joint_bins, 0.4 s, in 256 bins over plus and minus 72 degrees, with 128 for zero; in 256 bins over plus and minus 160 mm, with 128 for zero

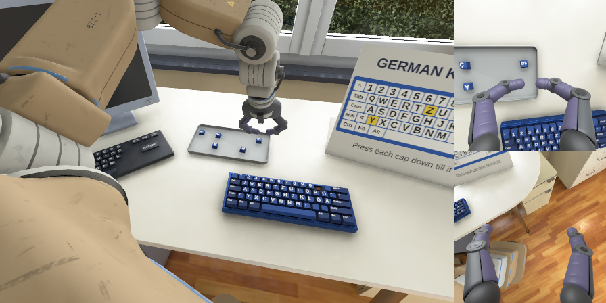R joints 33 108 22 141 -77 27 -120, 316 -384 279, 60 13 -79, 8 -99 -11, 126, tips 0 -74 146, 0 74 147. L joints 119 38 -124 103 -65 -2 -81, 479 329 65, 32 9 -94, 58 -81 12, 16, tips 0 16 130, 0 -16 131. Torso joints 439. Base. Head 46 46. Camera 82 58 479, 48 50 -72, 72 -69 0

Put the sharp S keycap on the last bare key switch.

128 128 128 128 128 128 128 255 128 128 128 128 128 128 137 154 119 135 120 122 107 33 128 128 128 128 128 128 128 128 128 128 128 128
